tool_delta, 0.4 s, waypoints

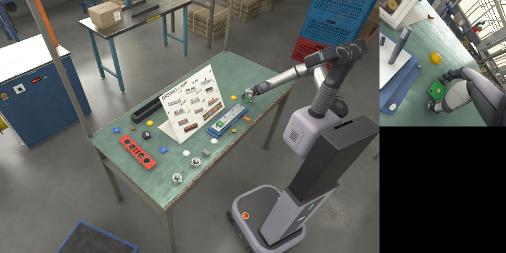R 399 1103 1263, -1 100 1, -53 -1 85, 53, tips 12 7 105, 20 72 106, 5 72 105, -8 34 55. Base. Camera 1915, 1 74 68, 100 -1 0

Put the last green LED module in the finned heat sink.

R500500501500500500477t500506500i500494500m500492500r500500500
